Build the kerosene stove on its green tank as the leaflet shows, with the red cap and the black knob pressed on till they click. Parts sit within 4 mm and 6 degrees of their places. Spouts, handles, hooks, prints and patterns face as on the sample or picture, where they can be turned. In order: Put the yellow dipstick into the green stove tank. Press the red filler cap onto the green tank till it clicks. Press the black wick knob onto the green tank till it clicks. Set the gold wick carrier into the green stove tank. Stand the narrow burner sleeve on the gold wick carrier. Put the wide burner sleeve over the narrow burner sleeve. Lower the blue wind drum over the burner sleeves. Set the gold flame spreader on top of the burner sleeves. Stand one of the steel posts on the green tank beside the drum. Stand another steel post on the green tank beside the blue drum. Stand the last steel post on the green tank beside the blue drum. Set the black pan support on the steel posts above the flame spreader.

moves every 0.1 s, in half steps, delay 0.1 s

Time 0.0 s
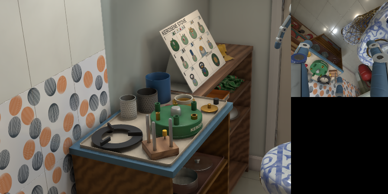C522 R616613621499600500472499404142t500418647i571541647m429541647e655556549

hold
B503498498
B510492493
B520485486
B529478479
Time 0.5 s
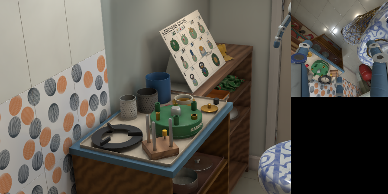C522 R616613623499600500471500404142t500418647i571541647m429541647e654556550

B536472473
B541467469
B544465467
B544465467
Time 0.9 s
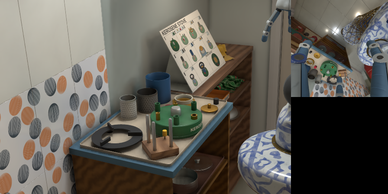C522 R610613642499600500463499407142t500418647i571541647m429541647e643556564

B543466468
B539469471
B534473474
B526480480
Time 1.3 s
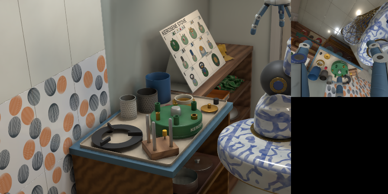C522 R607613662499600500454499411142t500418647i571541647m429541647e632556582

B516487488
B507494495
hold
hold
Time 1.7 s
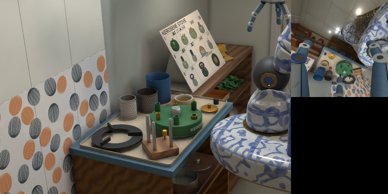C522 R606613669499600500451499413142t500418647i571541647m429541647e628556590

hold
hold
hold
hold
R483506493500502500500t500505500i496498500m504498500
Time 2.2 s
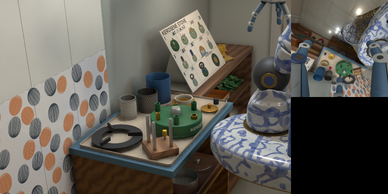C522 R606613669499600500451499413142t500418647i571541647m429541647e628556590

R465512483500504500500t500510500i491495500m509495500
R444524473500510500500t500512500i490494500m510494500
R426536467500516500500t500510500i491495500m509495500
R419542463500520500500t500507500i491495500m509495500
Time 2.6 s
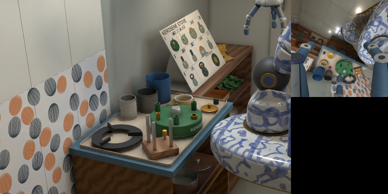C522 R599616665499600500448499415129t500428647i562536647m438536647e626555588

R415546462499522502500t500505500i491495500m509495500
R416546460501522502500t500505500i491495500m509495500
R415546462501524502500t500506500i491495500m509495500
R416548460499526502500t500507500i491494500m509495500
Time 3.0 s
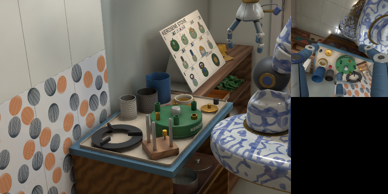C522 R581626657500600500435500424107t500436647i552530647m448530647e622553587

R415548462499526502500t500508500i491494500m509494500
R415548462499526502500t500508500i490494500m510494500
R415548462499526502500t500508500i490494500m510494500
R413548461499528504500t500508500i489494500m511494500
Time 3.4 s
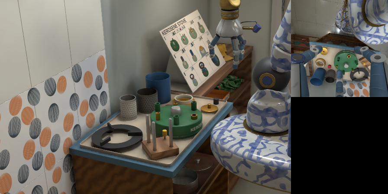C522 R563637648501600500421500438084t500445647i541524647m458524647e614550589

R414548459499528504500t500508500i489494500m511494500
R415548462501526502500t500511500i489494500m511494500
R415548462501526502500t500512499i495497499m505497499
R415548462499526504500t500513499i495497499m505497499
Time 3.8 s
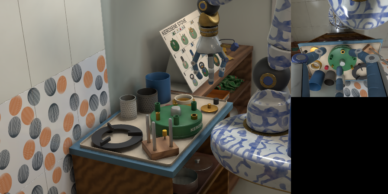C522 R545648640501600500410501456058t500456647i529517647m471517647e601547594

R415550462499524504500t500513500i496498500m504498500
R417552463499524504500t500503500i495497499m505497499
R418552461499524504500t500512496i480489492m520489492
R418554461499522502500t500503500i499500500m501500500
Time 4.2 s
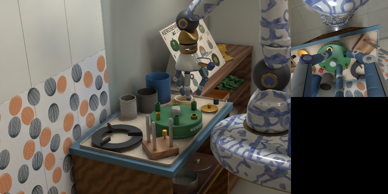C522 R527659631500600500403500474040t500470647i523514647m476514647e583546600

R421556464499518502500t500510497i491495496m509495496
R426558467499514504500t500498502i509505504m491505504
R439554473499510504500
R460544482m492504503
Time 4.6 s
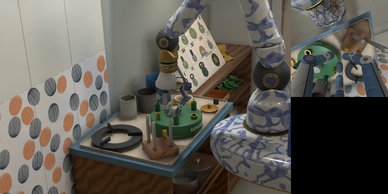C522 R510671623501600500401501488023t500477645i515509644m485509644e564550604

R478534491i504502501
R492518498
hold
hold
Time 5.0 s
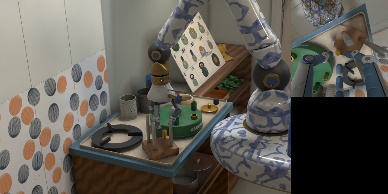C522 R505679621500600500400500490037t500474646i523513647m477513647e555553605

hold
R502514501t500503500i497498500m503499500
R506528502t500505500i495497500m504497500
R506530502m504497500
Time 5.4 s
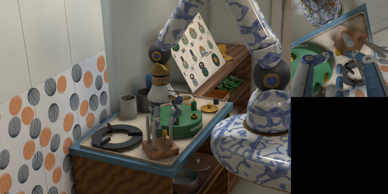C522 R505680621499600500400499490036t500474647i523513647m477513647e554553605

R506528500500502500500t500505500i495497500m505497500
R504516499t500505500i495497500m505498500
R502506501t500505500i495497500m505498500
Rt500505500i495497500m505497500
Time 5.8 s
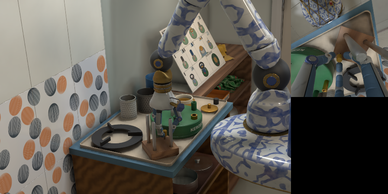C522 R506686621500600500400500491023t500480647i517510647m483510647e550555606

Rt500505500i495497500m505497500
Rt500505500i495497500m505497500
Rt500503500i497498500m503498500
Rt500504498i493496496m507496496
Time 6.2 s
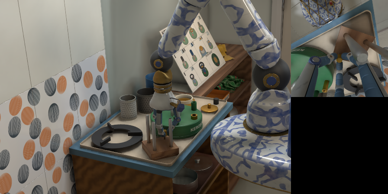C522 R506686621500600500400500491012t500486647i512507648m487507648e550555606

Rt500509495i487493492m513493492
Rt500513492i483490488m517490488
Rm516491489
Rt500512494i484491490m516491490
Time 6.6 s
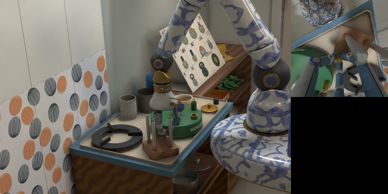C522 R506686621500600500400500491010t500487646i511506646m489507646e550555606

hold
R500498500
R500486500
R500472500
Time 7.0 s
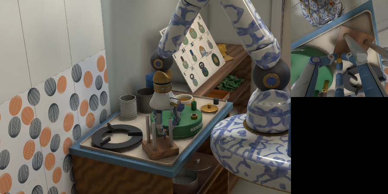C522 R506685621500600500400500491010t500487646i511506646m489506646e550555606

R501462504
R498458512
R495454530
R491452550
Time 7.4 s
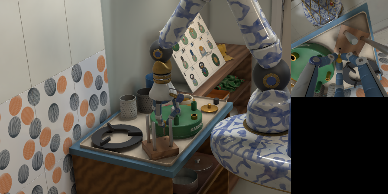C522 R506677623499600500400499491010t500487646i511506646m489506646e556552605

R488454567
R486458575501500498500
R486466573
R487474565
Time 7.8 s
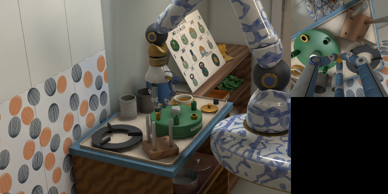C522 R503667638500600499400500491010t500487646i511506646m489506646e559552608

R491488545502502501500
R497502524
R499504510
hold
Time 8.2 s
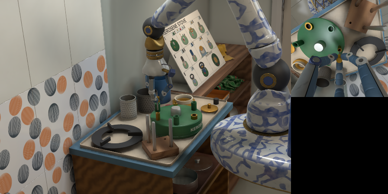C522 R501665646500600500400500492010t500487646i511506646m489506646e557553611

hold
hold
R500502500
R499506498496500501500
R499510498
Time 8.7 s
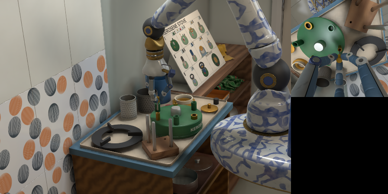C522 R501666646500600500400500492010t500487646i511506646m489506646e557553611

R499510498
R499510498498500499500
R500510500
R500510500i484492491m515491491
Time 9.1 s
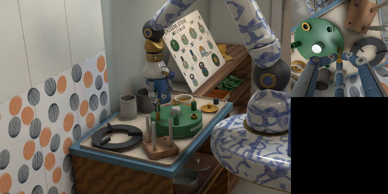C522 R501668646500600497400499492010t500487646i511506646m489506646e555554612

R500510500
R500510500
R500510500
R500510500
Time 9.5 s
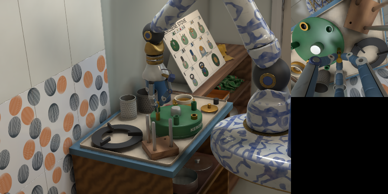C522 R501670646500600498400499492010t500487646i511506647m489506646e554555613

R500510500
R500510500
R500510500
R500510500
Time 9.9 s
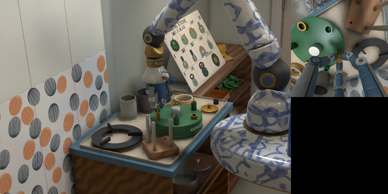C522 R501673646500600498400499492010t500487646i511506647m489506646e553555614

R500510500
R500508500
hold
hold
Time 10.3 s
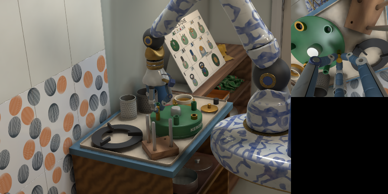C522 R501675646500600498400500492010t500487646i511506647m489506646e552556614

R500500500i485492491m514491492
Rt500506497i492496496m507496496
Rt500499500i500500501m501500500
Ri501500500m499500500
Rt500498500i501501500m499501500
Ri502501499m498501499
Rt500497500i503502500m497502500
Rt500491500i509506500m492505500
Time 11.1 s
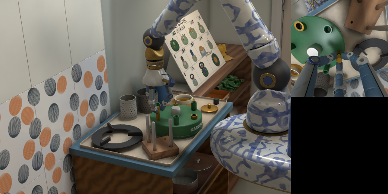C522 R501675646500600498400499492015t500484646i513507647m486508646e552556614

Rt500488500i512507500m489506500
Ri509506500
Rm495503500
hold
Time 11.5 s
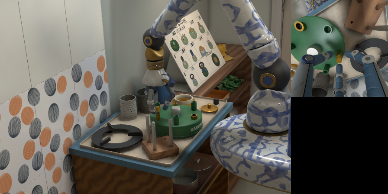C522 R501675646500600498400499492038t500473646i523514647m476513646e552556614

hold
R500490500
R500474500
R502462507
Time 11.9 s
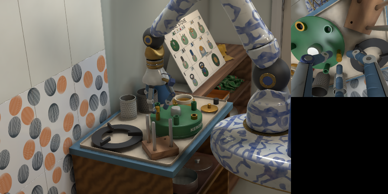C522 R501673646500600498400499492040t500472646i524514647m476514646e552556614

R505460518
R510472536
R513490554
R514508571502500501500
